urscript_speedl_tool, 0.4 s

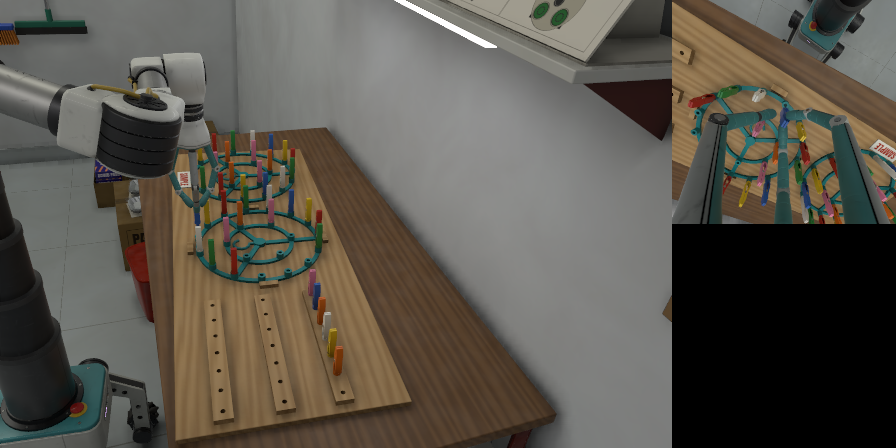R -267 650 1060, 1 100 -2, -26 2 97, 16, tips 0 -20 199, 11 4 199, -10 4 199. Base. Camera 769, 4 54 84, 100 -7 0

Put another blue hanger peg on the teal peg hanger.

speedl(in_tool([0.001, 0.000, 0.045, 0.00, 0.00, 0.00]), a=5)
rq_move(253)
set_thumb([0.000, 0.000, 0.000])
set_index([0.000, 0.000, 0.000])
set_middle([0.000, 0.000, 0.000])
set_base([0.000, 0.000, 0.000])
